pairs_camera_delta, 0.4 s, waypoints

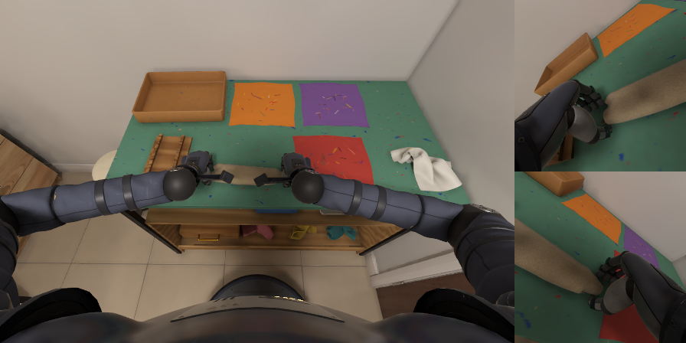R 88 12 700, -5 39 92, 4 -92 40, 40, tips 15 19 125, 21 74 126, 4 74 125, -12 75 122, -27 76 109. L -153 6 705, 5 39 92, 7 92 -39, 39, tips 15 -20 124, 21 -74 125, 4 -74 125, -12 -75 122, -27 -77 109. Base. Head 0 58. Camera 1403, 0 -53 -85

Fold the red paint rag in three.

R: position x=+30 y=-48 z=-52 rotation rx=-3.2 ry=-4.0 rz=-4.6 grip=+1 thumb thumb_x=+0 thumb_y=-1 thumb_z=+0 index index_x=+0 index_y=+1 index_z=+0 middle middle_x=+0 middle_y=+0 middle_z=+0 ring ring_x=+0 ring_y=+0 ring_z=+0 little little_x=+0 little_y=+0 little_z=+0 | L: position x=-30 y=-48 z=-53 rotation rx=-3.3 ry=+4.5 rz=+4.7 grip=+1 thumb thumb_x=+0 thumb_y=+0 thumb_z=+0 index index_x=+0 index_y=+1 index_z=+0 middle middle_x=+0 middle_y=+0 middle_z=+0 ring ring_x=+0 ring_y=+0 ring_z=+0 little little_x=+0 little_y=+0 little_z=+0 | base forward=+0 left=+0 turn_left=+0.0 | head pan=+0.1 tilt=+0.0
